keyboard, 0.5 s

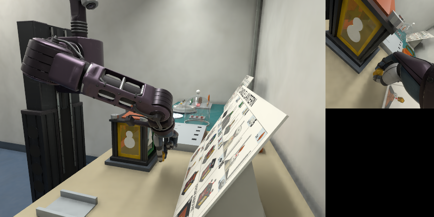R 1 266 579, 0 100 0, 21 0 98, 11, tips 13 29 104, 20 54 105, 5 52 106, -8 34 54, -18 33 49. Base. Camera 287, 0 20 98, 100 -2 0

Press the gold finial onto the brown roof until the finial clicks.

> a10 r109 w11 x11 thumb 0 4 -2 index 0 -4 -2 middle 0 -2 -1 ring 0 0 -4 little 0 0 -3
